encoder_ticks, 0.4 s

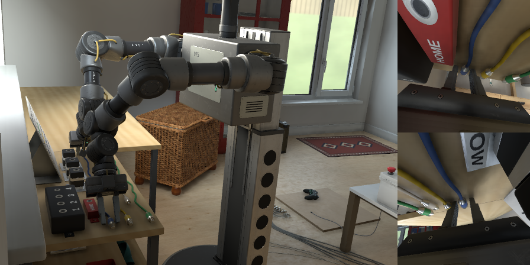R joints 96 3 -144 94 -77 8 95, 471 -311 16, -11 -65 -76, 99 -16 0, 27. L joints 94 -6 -144 76 -77 4 71, 565 249 17, 11 64 -76, -99 17 1, 27. Torso joints 659. Base. Camera 950 1274 601, -51 -81 -29, -85 52 7
3138,2083,412,3116,1171,2134,3125,27,3114,1978,410,2909,1175,2093,2852,27,659,0,0,2048

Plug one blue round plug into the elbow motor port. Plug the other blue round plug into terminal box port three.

3137,2083,411,3114,1170,2135,3124,0,3114,1978,411,2908,1173,2096,2853,0,659,0,0,2048
